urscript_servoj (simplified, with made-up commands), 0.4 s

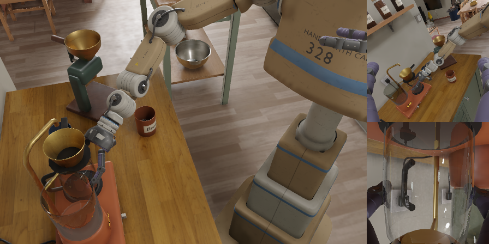R joints 49 51 -82 59 7 -5 -7, 619 -472 102, 89 4 -45, -4 100 1, 92, tips 0 -54 146, 0 55 147. L joints 156 34 -146 135 34 4 -172, 278 -13 562, 8 -99 -15, -93 -2 -37, 126, tips 0 75 146, 0 -74 147. Torso joints 681. Camera 845 75 897, -53 -40 -75, -61 79 0
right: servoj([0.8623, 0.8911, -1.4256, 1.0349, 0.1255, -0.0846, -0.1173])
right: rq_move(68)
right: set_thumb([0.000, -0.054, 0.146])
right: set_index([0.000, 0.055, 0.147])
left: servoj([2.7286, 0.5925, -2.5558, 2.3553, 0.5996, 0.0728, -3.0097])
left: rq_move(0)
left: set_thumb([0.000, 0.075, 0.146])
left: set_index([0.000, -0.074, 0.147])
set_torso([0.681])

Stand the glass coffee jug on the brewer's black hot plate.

right: servoj([0.8599, 0.8830, -1.4255, 1.0200, 0.1277, -0.0778, -0.1167])
right: rq_move(58)
right: set_thumb([0.000, -0.057, 0.146])
right: set_index([0.000, 0.059, 0.147])
left: servoj([2.7274, 0.5915, -2.5555, 2.3535, 0.6000, 0.0734, -3.0092])
